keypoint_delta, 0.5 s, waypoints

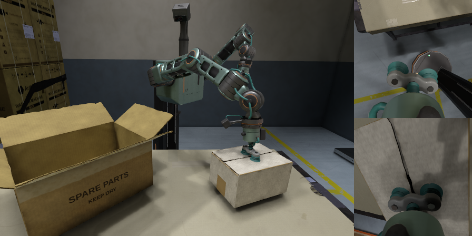R 247 328 581, 4 98 -19, -36 19 91, 0. L 340 171 1051, -16 95 -26, -91 -4 40, 40. Camera 459, 0 31 95, 100 -1 0

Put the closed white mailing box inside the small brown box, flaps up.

R411315515503500499500500497 L499499501500501500500501500
